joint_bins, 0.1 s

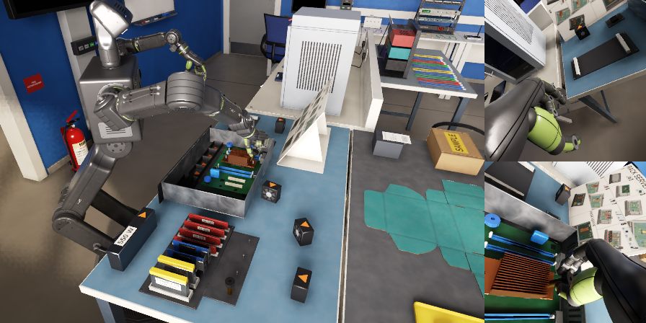R joints 124 41 -147 107 87 -14 26, 513 -169 83, 6 3 -100, 76 65 6, 11, tips 15 34 124, 23 58 124, 5 62 125, -10 43 56, -22 41 51. L joints 98 104 -81 126 94 -68 8, 349 401 192, 0 0 -100, -97 26 0, 37, tips 15 -11 124, 15 -83 125, 6 -44 74, -10 -40 66, -21 -39 59. Torso joints 417. Base. Camera 225 -1188 745, 19 81 -56, 98 -21 3

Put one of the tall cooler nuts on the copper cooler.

128 128 128 128 128 128 128 34 128 126 128 128 130 128 128 130 128 128 128 128 128 128 128 128 128 128 128 128 128 128 100 128 128 128 128 128 128 128 128 128 128 128 128 128 128 128 128 128 128 128
